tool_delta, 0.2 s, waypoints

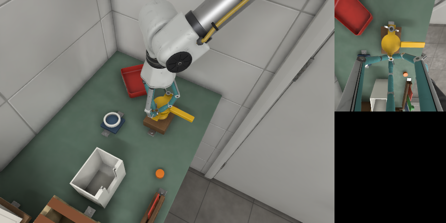R 11 564 375, 0 100 0, 58 0 -82, 11, tips 0 -10 198, 12 6 199, -9 7 200. Base. Camera 674, 7 83 55, 100 -8 0

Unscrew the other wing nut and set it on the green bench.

R501500491500500500489t500504499i491497497m508494497 B500500500
